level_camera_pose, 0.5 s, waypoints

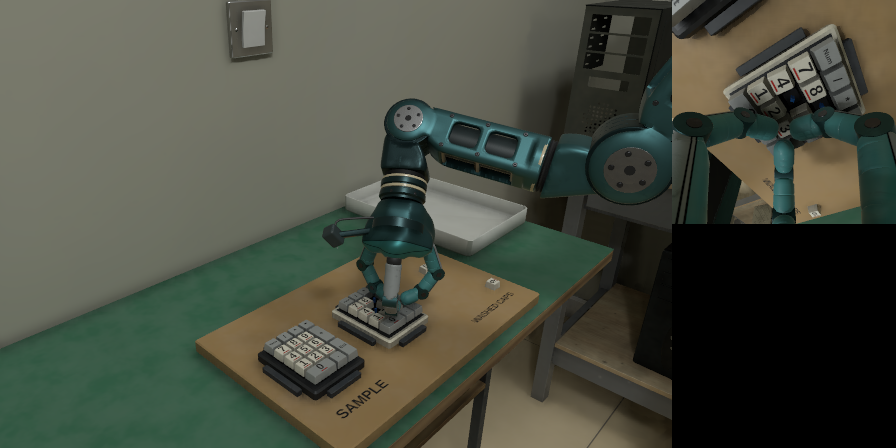R 84 440 673, 0 100 0, 24 0 97, 13, tips 0 -15 137, 13 7 137, -13 8 137. Base. Camera 1350, 0 43 91, 100 0 0
R521610418500600500524500597013t500500500i500500500m500500500 B500500500

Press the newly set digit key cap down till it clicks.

R521610418500600500524500597000t500508496i491495495m510494494
